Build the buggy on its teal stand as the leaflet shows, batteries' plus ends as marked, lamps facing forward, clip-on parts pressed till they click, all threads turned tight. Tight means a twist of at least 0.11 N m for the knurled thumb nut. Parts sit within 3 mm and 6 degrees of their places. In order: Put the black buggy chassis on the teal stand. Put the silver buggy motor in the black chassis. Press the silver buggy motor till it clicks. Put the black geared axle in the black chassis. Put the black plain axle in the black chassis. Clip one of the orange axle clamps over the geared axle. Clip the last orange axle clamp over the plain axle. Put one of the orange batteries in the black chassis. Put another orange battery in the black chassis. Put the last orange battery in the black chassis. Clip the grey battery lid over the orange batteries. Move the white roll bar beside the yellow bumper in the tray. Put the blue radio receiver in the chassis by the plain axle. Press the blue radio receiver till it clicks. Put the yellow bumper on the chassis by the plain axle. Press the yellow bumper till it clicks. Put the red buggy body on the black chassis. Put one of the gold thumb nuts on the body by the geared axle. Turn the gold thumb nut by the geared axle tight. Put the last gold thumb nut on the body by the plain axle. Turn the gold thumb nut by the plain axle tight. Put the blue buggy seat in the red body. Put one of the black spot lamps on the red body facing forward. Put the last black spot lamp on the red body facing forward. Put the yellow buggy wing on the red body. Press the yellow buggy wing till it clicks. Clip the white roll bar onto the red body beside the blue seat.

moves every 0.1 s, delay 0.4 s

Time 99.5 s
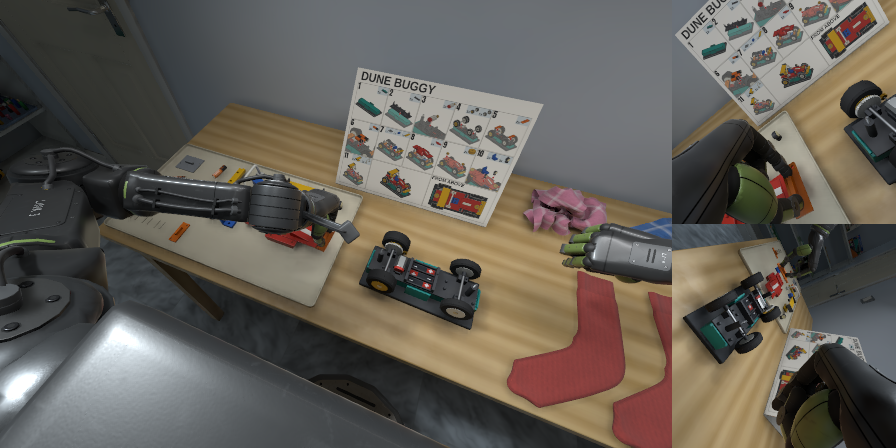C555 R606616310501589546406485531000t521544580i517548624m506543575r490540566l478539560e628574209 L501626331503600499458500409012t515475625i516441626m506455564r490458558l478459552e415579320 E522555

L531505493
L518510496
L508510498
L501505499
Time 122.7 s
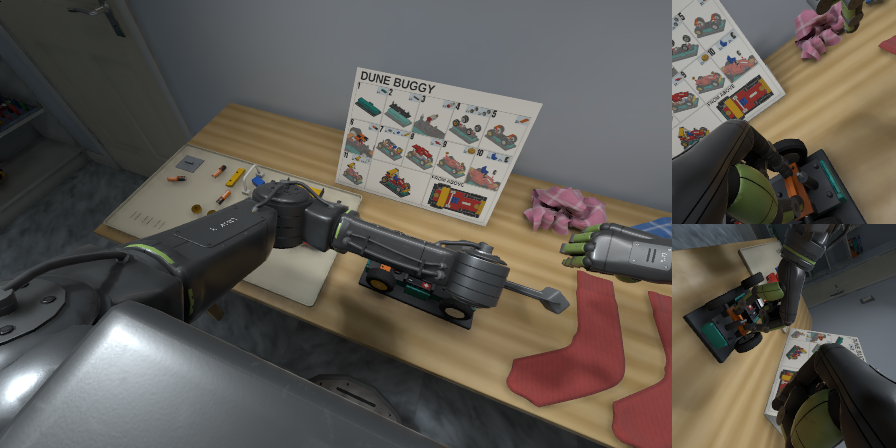C555 R605616310501589546406485531000t521544580i517548624m506543575r490540566l478539560e627574209 L565636309509600495458500409013t515477625i516442626m507455564r490458557l478459552e478592318 E522555

L499498500
hold
hold
hold
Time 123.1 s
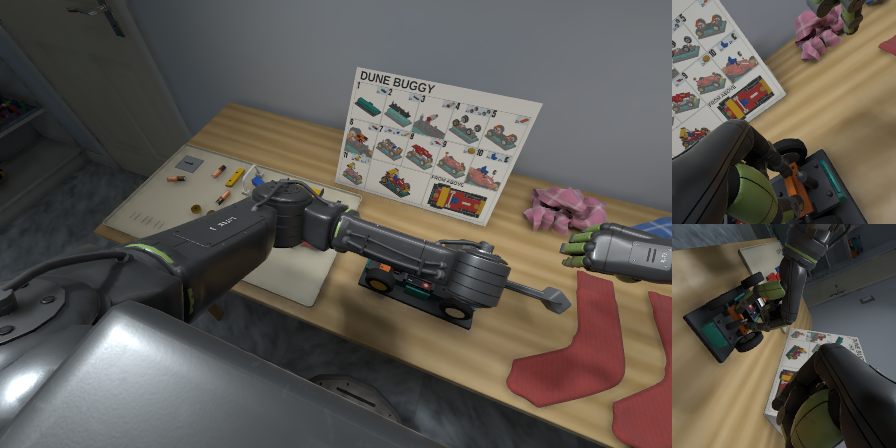C555 R605616310501589546406485531000t521544580i517548624m506543575r490540566l478539560e627574209 L565636309509600496458500409013t515476625i516442626m507455564r490458557l478459552e477591318 E522555

L499500499
L499501499t500493499i501507498
Lt500498500i500502500
Lt500501500i500499500
Lt500503500i500497500
Lt500505499i499495499
Lt500505500i499488499m500500502r500501504l500500502
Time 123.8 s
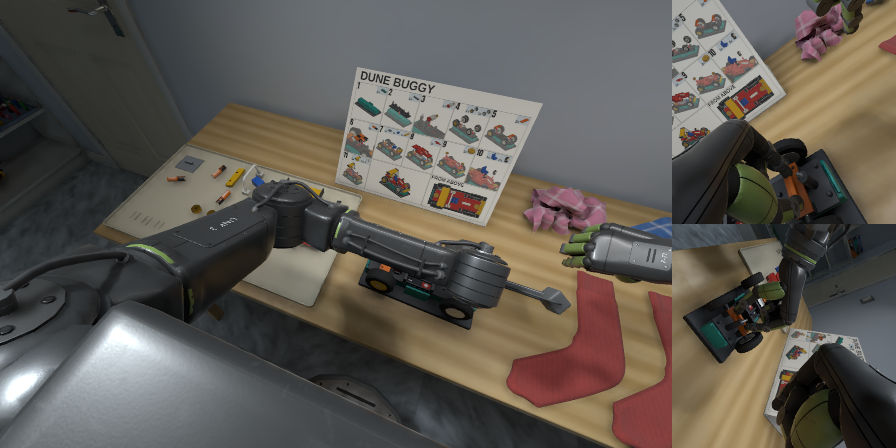C555 R605616310501589546406485531000t521544580i517548624m506543575r490540566l478539560e627574209 L565636309509600496458500409014t515477625i516441626m507455564r490458557l478459552e477592318 E522555

Lt500501500i499491500m500503505l500500503
Lt500495500i500495500m500501504l501502505
Li500498500r500500502l500501503
Lm500500502r500500502
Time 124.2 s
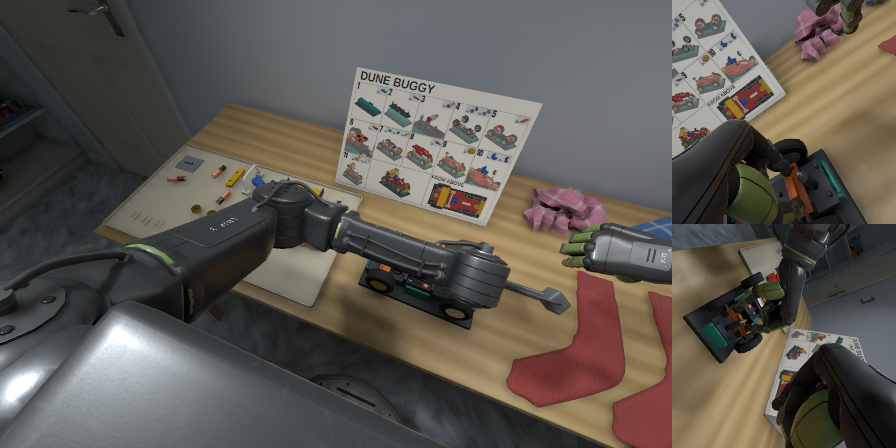C555 R605616310501589546406485531000t521544580i517548624m506543575r490540566l478539560e627574209 L565636309509600496458500409022t515482624i515433625m507455565r490459559l478459553e477592318 E522555

Lr500500502l500500502
Lm499500502r500500502
L499497500i500498500m499500502r500500502e501496502
L499493500m500500502r500500502l501500501
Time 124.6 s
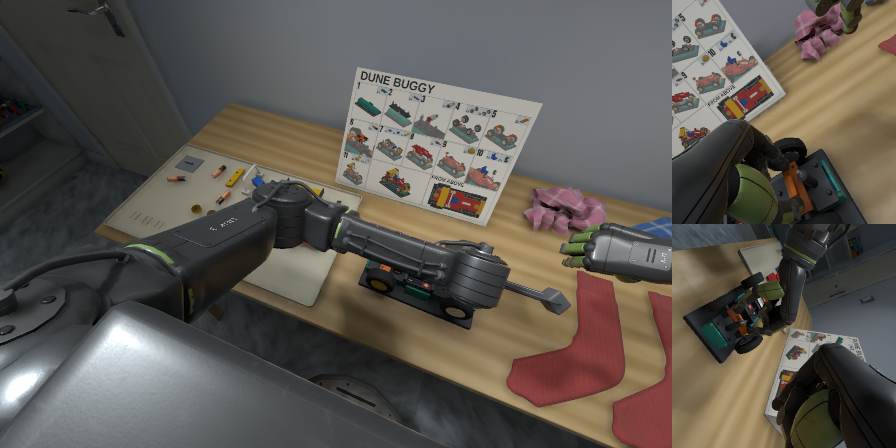C555 R605616310501589546406485531000t521544580i517548624m506543575r490540566l478539560e627574209 L565636309509600496458500409017t515476624i515432625m507457569r490459562l478460557e477592318 E522555

L499489500m500500502
L499485500m500500502r500500502
L499484499i500501500m500500502l500501501
L499489499m500499502
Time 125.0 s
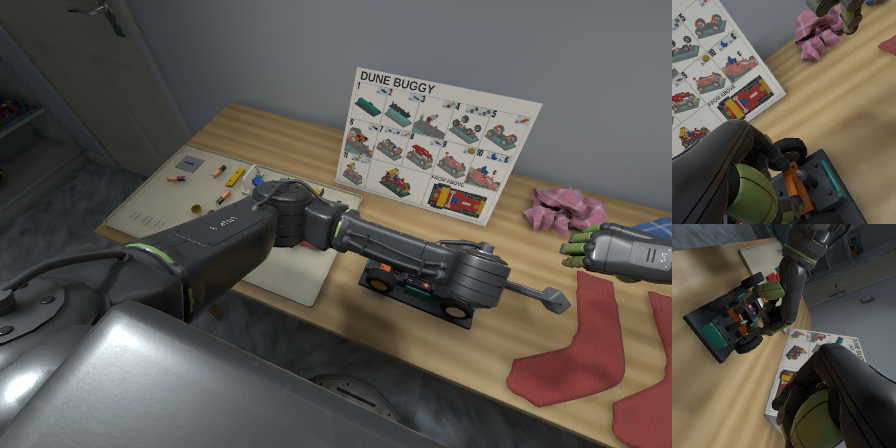C555 R605616310501589546406485531000t521544580i517548624m506543575r490540566l478539560e627574209 L565635309509600496458500409017t515476624i515431625m506457571r490459564l478460558e478591319 E522555

hold
hold
hold
L489493506t500512500i500488500
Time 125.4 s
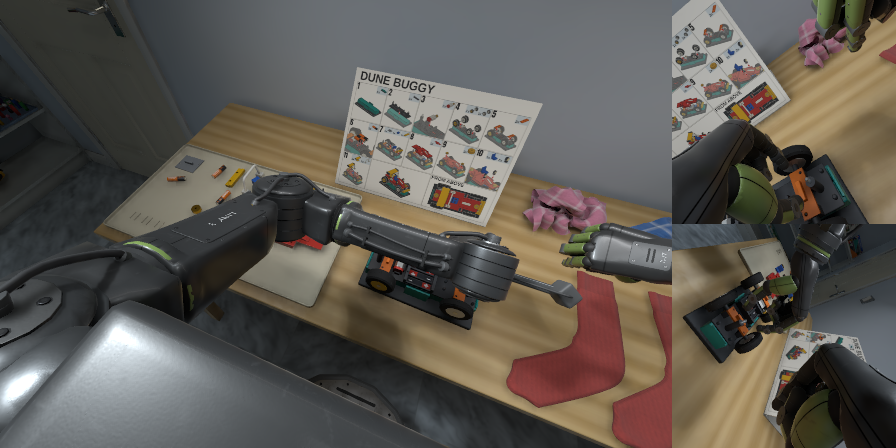C555 R605616310501589546406485531000t521544580i517548624m506543575r490540566l478539560e627574209 L565630309509600496458500409017t515476624i515430625m506457573r490459566l478461560e478589319 E522555

L478489513501500501500t500515500i500485500
L466490520501501503500e472490515
L459495524501501504500e464490516
L455498527502501504500e458491514
L455499527502501504500e455492511
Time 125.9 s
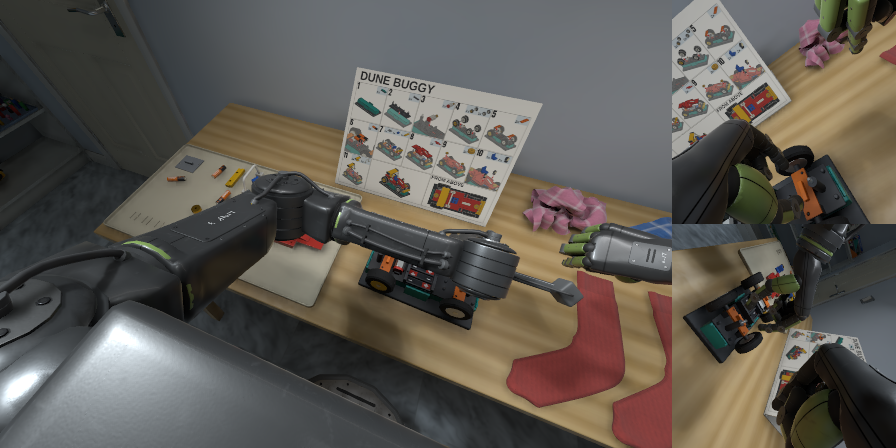C555 R605616310501589546406485531000t521544580i517548624m506543575r490540566l478539560e627574209 L560628312508600496458500409030t515484625i515421625m506456574r490459566l478461560e474588322 E522555

L455499528502501504500e456490508
L455500528502501504500e455490505
L455501527502501504500e455490502
L455501527502500504500e456489499
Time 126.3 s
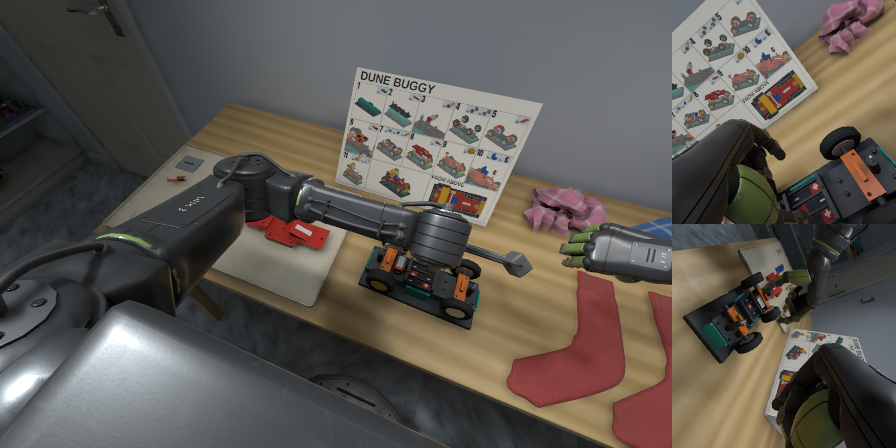C555 R605616310501589546406485531000t521544580i517548624m506543575r490540566l478539560e628574209 L543627323503600499456500410040t515491624i515416625m506456574r490459566l478461560e457584327 E522555

L454501528502500504500e456489496
L455501528502501504500e457487494
L455502527501501504500e459487492
L455502527502501504500e461486490
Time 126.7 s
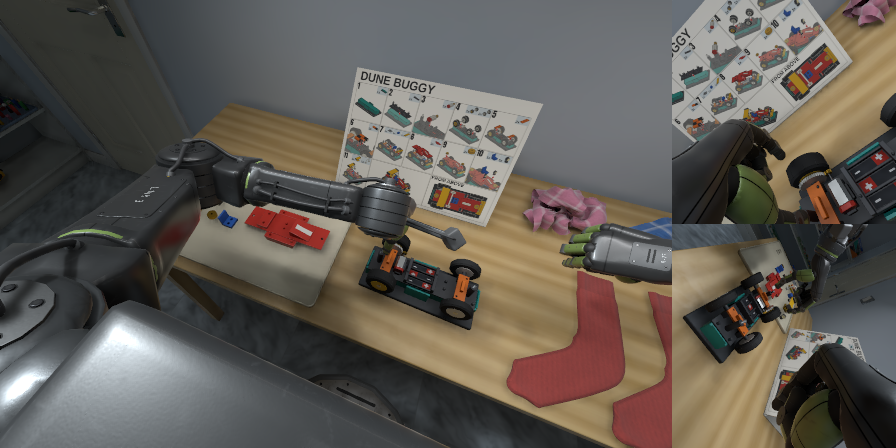C555 R605616310501589546406485531000t521544580i517548624m506543575r490540566l478539560e628574209 L526627334497600501456500410040t515491624i515416625m506456574r490459566l478461560e437579328 E522555

L455503527502501504500
L455502527502501504500
L455502527502500504500
L455503528502500504500
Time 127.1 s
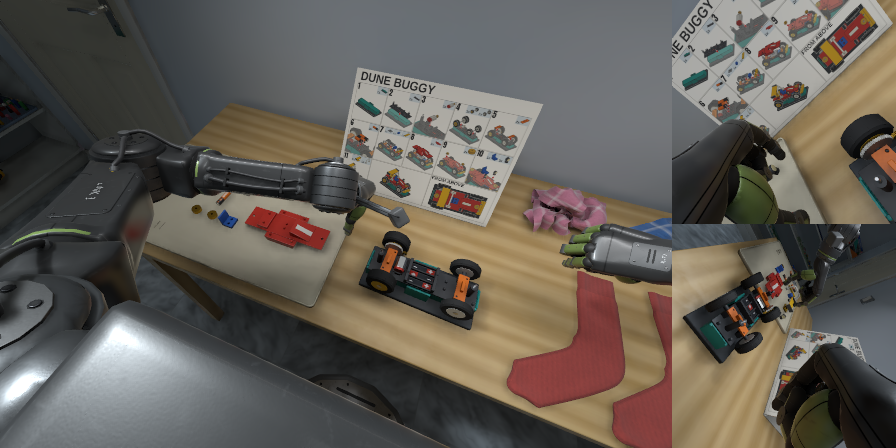C555 R605616310501589546406485531000t521544580i517548624m506543575r490540566l478539560e628574209 L507628346492600504455499411040t515491624i515416625m506456574r490459566l478461560e419574325 E522555

L455503528502501503500
L455503527502501503500e477488485
L455502527502501504500e479487486
L456502527502501504500e484490488
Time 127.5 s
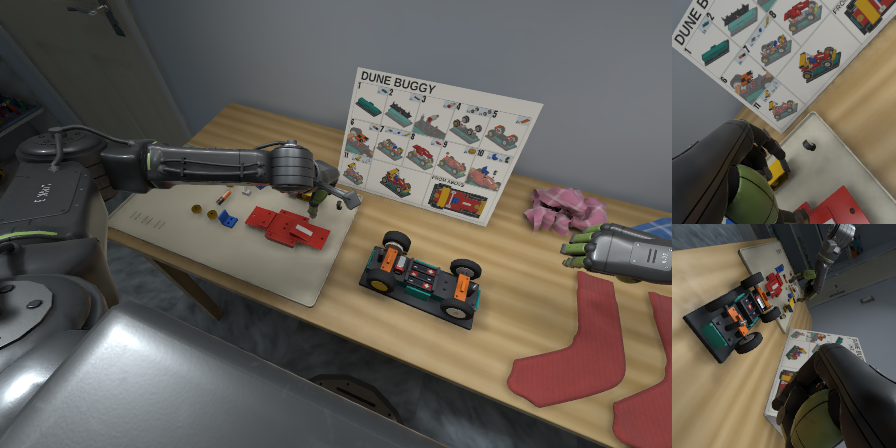C555 R606616310501589546406485531000t521544580i517548624m506543575r490540566l478539560e628574209 L485630360485599507454499411040t515491624i515416625m506456574r490459566l478461560e406569318 E522555

L456503527503501504500e486491489
L456503527503501504500e488492490
L455503527502500504500
L455503527502500503500
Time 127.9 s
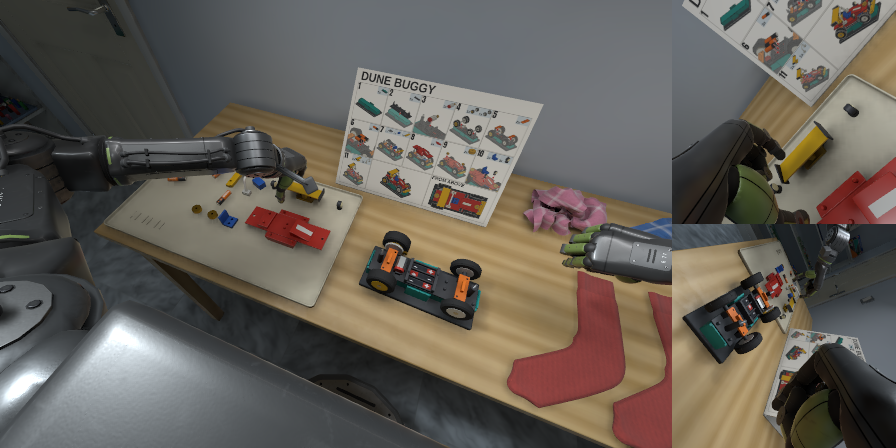C555 R606616310501589546406485531000t521544580i517548624m506543575r490540566l478539560e628574209 L466632372480597510452499412040t515491624i515416625m506456574r490459566l478461560e397564312 E522555

L456504527502501503500
L456504526502501504500
L456504526503501504500
L456504526503501504500
